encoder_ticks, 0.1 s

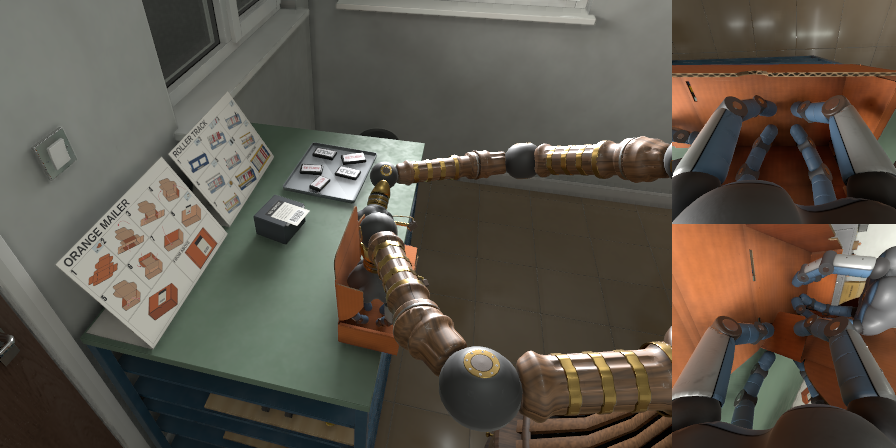R joints 48 59 -81 76 117 -68 -31, 768 -118 861, 2 88 -47, 72 32 62, 47, tips 0 -33 179, 34 -2 180, 0 33 179, -33 0 179. L joints 21 86 -99 87 87 -81 19, 713 11 841, -1 0 -100, -68 73 1, 35, tips 0 27 179, 27 0 179, 0 -27 178, -27 1 178. Torso joints 258. Base. Camera 616 713 1783, 20 -72 -67, -97 -25 -2
2599,2725,1131,2910,3380,1280,1692,47,0,-33,179,34,-2,180,0,33,179,-33,0,179,2292,3024,917,3035,3033,1131,2265,35,0,27,179,27,0,179,0,-27,178,-27,1,178,258,0,0,2048

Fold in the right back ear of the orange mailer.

2589,2724,1128,2916,3376,1295,1704,44,0,-30,179,31,0,180,0,31,179,-31,0,179,2291,3015,911,3028,3032,1137,2258,43,0,29,180,30,1,180,-2,-33,181,-32,-4,181,257,0,0,2048
